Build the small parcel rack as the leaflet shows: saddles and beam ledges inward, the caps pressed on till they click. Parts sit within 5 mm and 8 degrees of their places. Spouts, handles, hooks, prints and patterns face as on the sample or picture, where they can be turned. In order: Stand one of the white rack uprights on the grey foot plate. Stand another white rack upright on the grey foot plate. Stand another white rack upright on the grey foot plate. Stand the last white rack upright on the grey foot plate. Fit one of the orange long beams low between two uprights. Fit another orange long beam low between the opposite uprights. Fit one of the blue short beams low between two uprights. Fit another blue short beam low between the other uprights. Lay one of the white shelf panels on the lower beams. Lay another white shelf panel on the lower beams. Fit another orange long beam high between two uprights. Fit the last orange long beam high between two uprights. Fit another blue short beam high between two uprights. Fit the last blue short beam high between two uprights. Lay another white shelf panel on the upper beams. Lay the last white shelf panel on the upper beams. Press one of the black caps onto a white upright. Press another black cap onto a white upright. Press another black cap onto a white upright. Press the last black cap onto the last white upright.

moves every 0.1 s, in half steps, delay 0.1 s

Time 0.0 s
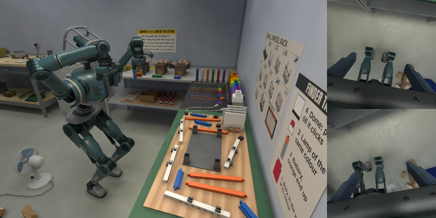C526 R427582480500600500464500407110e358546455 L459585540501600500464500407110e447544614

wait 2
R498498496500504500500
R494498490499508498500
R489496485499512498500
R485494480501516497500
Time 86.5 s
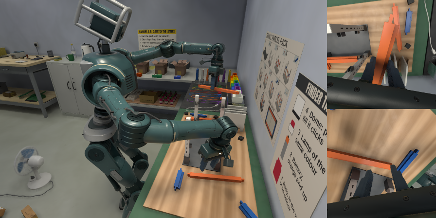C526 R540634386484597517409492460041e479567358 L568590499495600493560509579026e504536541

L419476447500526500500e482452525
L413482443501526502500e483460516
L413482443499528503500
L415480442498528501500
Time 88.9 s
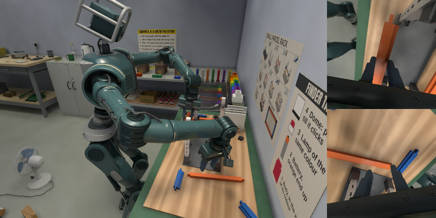C526 R540634386484597517409492460041e479567358 L529621458491599504594510468026e505549523

L507508497
hold
L500500500
hold
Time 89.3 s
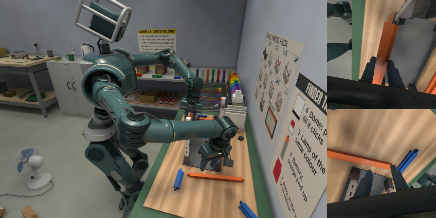C526 R540634386484597517409492460041e479567358 L531623457492600504594509467026e505550522

hold
L504500498
L507502497
L509504496498502501500
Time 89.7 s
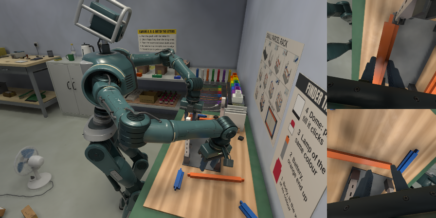C526 R540634386484597517409492460041e479567358 L531623457492600503594509468026e505550522

L511504495
L514502496
L514500498
L514500498500498500500
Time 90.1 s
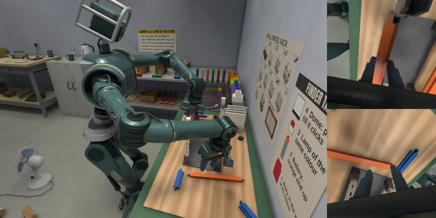C526 R540634386484597517409492460041e479567358 L533624456491600503594509467026e505551520

L514500498500496500500
L510502498500494500500
L507506497500494500500
L503510497500496500500
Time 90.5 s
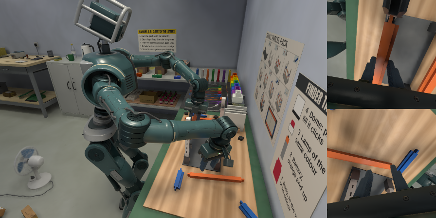C526 R540634386484597517409492460041e479567358 L536624456491600503595509469026e505553519

L501512497
L500514500
L500514500
L500512500
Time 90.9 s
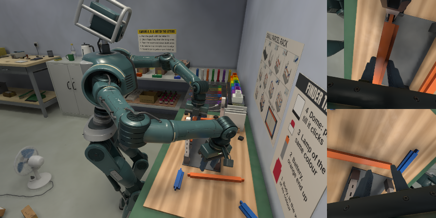C526 R540634386484597517409492460041e479567358 L537628456491600503595509471026e505555517

L500508500
hold
hold
L500500500
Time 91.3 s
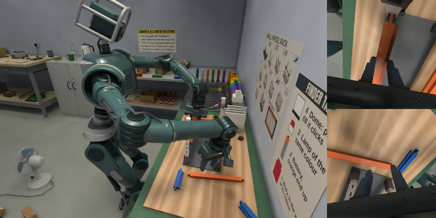C526 R540634386484597517409492460041e479567358 L537629456491600503595509471026e505556517

hold
L500500500500500500515
hold
hold
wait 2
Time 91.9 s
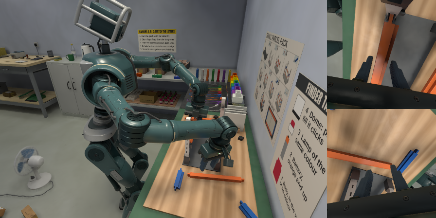C526 R540634386484597517409492460041e479567358 L537629456491600503595509471041e505556517

hold
R498490496502496499500 L500494500
R497476493503492501500 L501484502
R493452488505484502500 L497470503500498500500
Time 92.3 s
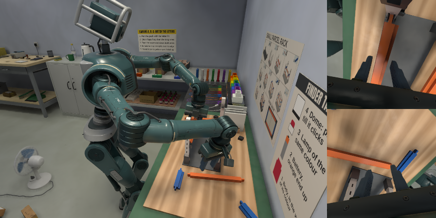C526 R540632385483597518409492458041e478567358 L537628456491600503595509471041e505556517

R489434483508476503500 L490460508500494500500
R487418479508472503500 L478460524500486500500
R486414478510472504500 L460468540502478499500e505450559
R487418479510472504500 L449476556501470497500e503448575
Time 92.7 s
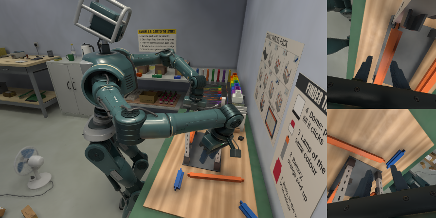C526 R537614381477595521420494440041e477562357 L532620461492600502598509481041e506547526

R487426479508474503500 L442484563501466497500e497450581
R492446486505482502500 L443488567502464499500e492456579
R494468492503490503500 L450490573502464499500e487458577
R497486497501494502500 L473496581502464499500
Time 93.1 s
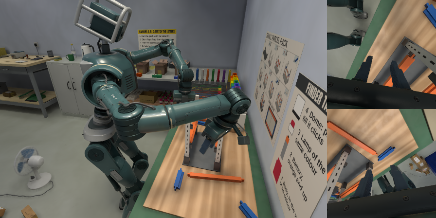C526 R535602378472593522430496429041e477559357 L520617476493600501600507507041e504536544

L497504588502464499500
L516510595502464499500
L524514600502462499500
L528516599501464497500
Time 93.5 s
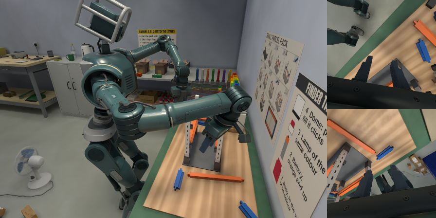C526 R535602378472593522430496428041e477559357 L522618496494600500593506535041e500534561

L531516595501466497500
L537520584501464497500e479506550
L545528572501464497500e489510531
L554536558502464499500
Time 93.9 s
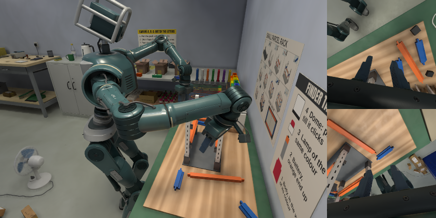C526 R535602378472593522430496428041e477559357 L530622513496600499582504557041e496535572

L563542547502464499500
L567546541503464497500
L566546540503464497500
L566544540503464497500e515546489
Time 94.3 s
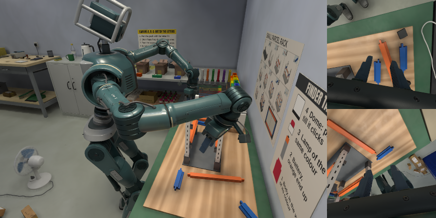C526 R535602378472593522430496428041e477559357 L545633525498600499561502579041e498544573

L564544540500466496500e511552495
L561544537500468496500e511552491
L553542534501472497500
L535534522501480497500
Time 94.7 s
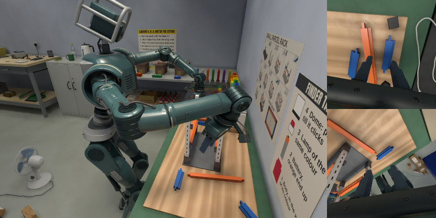C526 R535602378472593522430496428041e477559357 L557641532500600499542501591041e500552571

L520526511501490497500
L508518503502496499500
L502512499
hold
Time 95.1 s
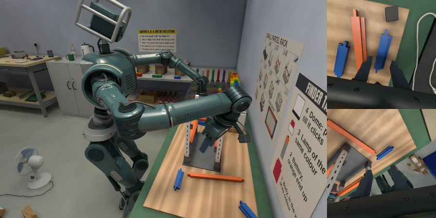C526 R535602378472593522430496428041e477559357 L561647535500600500535500594041e502558568

hold
hold
L501506502
L501514502
L498524501
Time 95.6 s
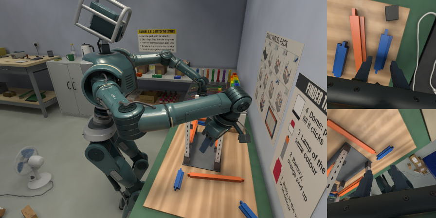C526 R535602378472593522430496428041e477559357 L561648535500600500535500594041e502559568

L498530501499500498500
L500530500
L500526500
L499516498
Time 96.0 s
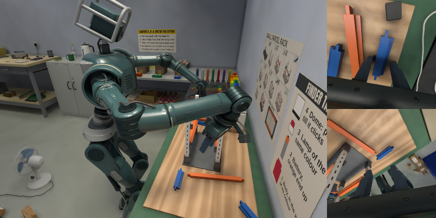C526 R535602378472593522430496428041e477559357 L561654535501600500535500594041e502562567

L500508500
hold
hold
L500500500500500500460
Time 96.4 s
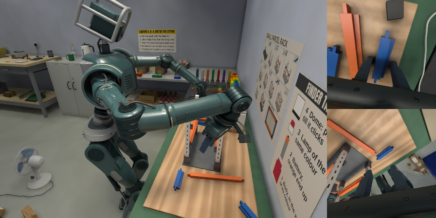C526 R535602378472593522430496428041e477559357 L561656535501600500535500594041e502564566

hold
hold
hold
L500498500
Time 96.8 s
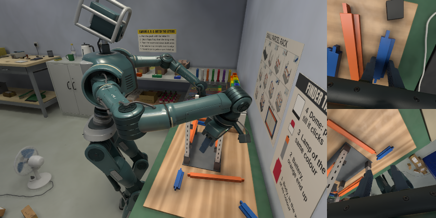C526 R535602378472593522430496428041e477559357 L561656535501600500535500594026e502564566

hold
L500494500
L500486500
L500480500
L500474500
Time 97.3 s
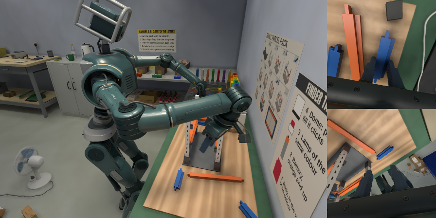C526 R535602378472593522430496428041e477559357 L561654535501600500535500594026e502563567

L502472499
L502478499
L500486500
L500492500
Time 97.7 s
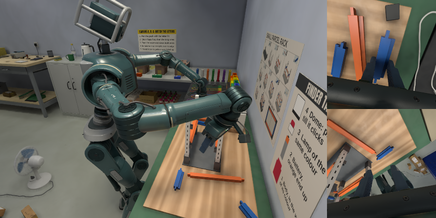C526 R535602378472593522430496428041e477559357 L561649535501600500535500594026e502560568

hold
hold
L499486498500496500500
L496466495500490500500
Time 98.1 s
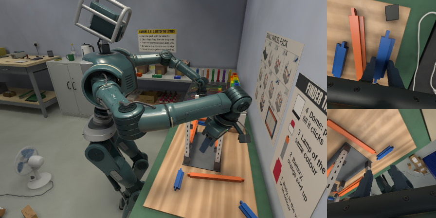C526 R535602378472593522430496428041e477559357 L561648535501600500534500594026e502559568

L494438490498480501500
L494414485498470501500
L493400483498466501500e488434507
L490394482498464501500
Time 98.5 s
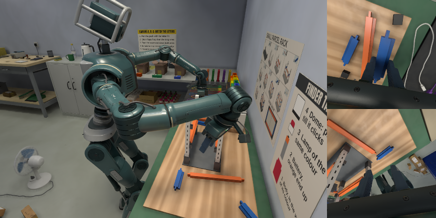C526 R535602378472593522430496428041e477559357 L560633532501600499517501598026e500551571

L490394482498462501500
L490396482498464501500
L490396482498464501500
L492396482498464501500
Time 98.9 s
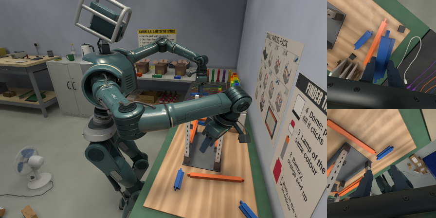C526 R535602378472593522430496428041e477559357 L558609529502600498489503599026e497537572

L493400483498466501500
L494406485498468501500
L495430489498476501500e488462488
L497458493500486500500
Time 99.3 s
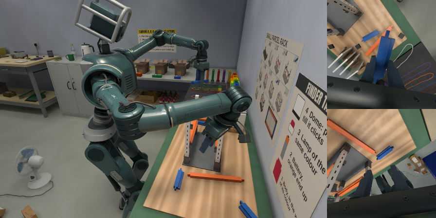C526 R535602378472593522430496428041e477559357 L556587525503600496463504593026e493525569

L498482496500494500500
hold
hold
B500500499
B500500494
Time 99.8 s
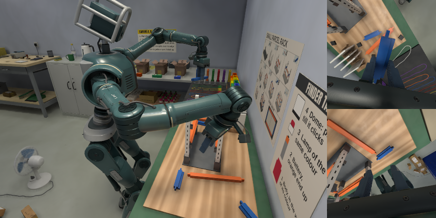C526 R535602378472593522430496428041e477559357 L556584524503600496460504592026e492523569

B500500483
B500500470
B500501458
B500501449
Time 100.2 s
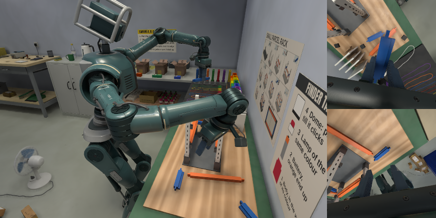C526 R528602371473593523426495433041e467559353 L558584516502600496467504594026e499524563

R500500500 B500501441
B500501433
B500501429
B500500425
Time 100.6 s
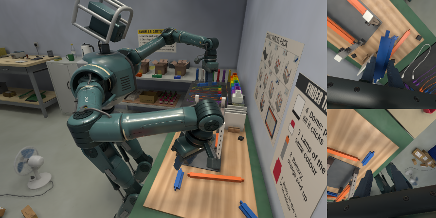C526 R509602356477593527416496446041e448559348 L562585494502600496482504598026e510524551

B500500424
B500501426
B500501429
B500501434
